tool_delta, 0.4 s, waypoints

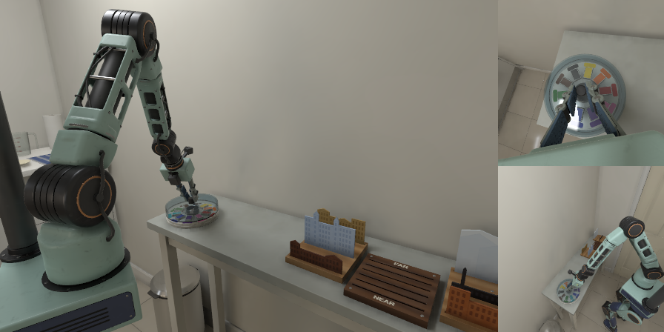R -239 417 1059, 11 85 51, 98 0 -21, 22. Base. Camera 504, -1 28 96, 100 4 0

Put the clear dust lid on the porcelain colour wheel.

R494500509500500500490 B500500500
